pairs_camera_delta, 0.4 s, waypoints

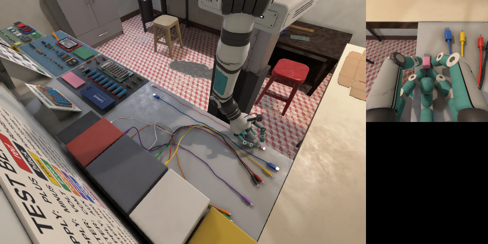R 312 88 738, 63 75 20, -74 51 44, 23, tips 0 -29 147, 26 -9 146, 5 6 146, 12 -17 93, -9 -3 147. Base. Camera 669, -3 -60 -80

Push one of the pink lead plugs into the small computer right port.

position x=+0 y=-7 z=-9 rotation rx=+0.2 ry=-0.1 rz=+0.1 grip=-1 thumb thumb_x=+0 thumb_y=+0 thumb_z=+0 index index_x=+0 index_y=+0 index_z=+0 middle middle_x=-6 middle_y=+0 middle_z=-2 ring ring_x=+0 ring_y=+0 ring_z=+0 little little_x=+2 little_y=+6 little_z=-2 | base forward=+0 left=+0 turn_left=+0.0
